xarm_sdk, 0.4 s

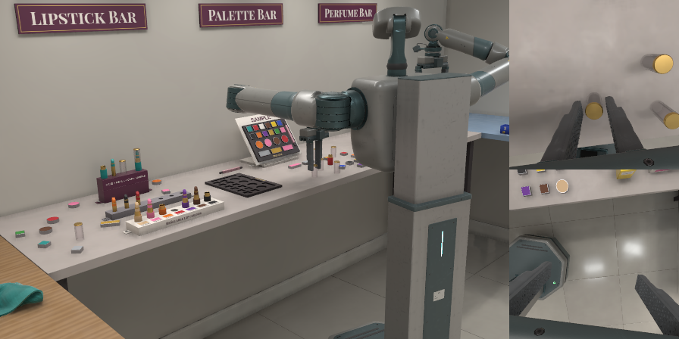R 381 -477 307, 0 0 -100, 0 -100 0, 128. L 501 30 45, 0 0 -100, 26 -97 -1, 35. Base. Camera -1314 1193 622, 87 -42 -26, -45 -89 -3
right.set_servo_cartesian([381.3, -476.6, 307.3, -179.9, 0.1, 0.0])
right.set_gripper_position(850)
left.set_servo_cartesian([500.7, 30.0, 45.2, -179.7, 0.2, 15.2])
left.set_gripper_position(236)
base.move(0.0, 0.0, 0.0)

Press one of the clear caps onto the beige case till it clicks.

right.set_servo_cartesian([381.2, -476.3, 307.4, -180.0, 0.0, 0.0])
left.set_servo_cartesian([500.4, 30.0, 42.8, -179.8, 0.1, 15.2])
base.move(0.0, -0.1, 0.0)
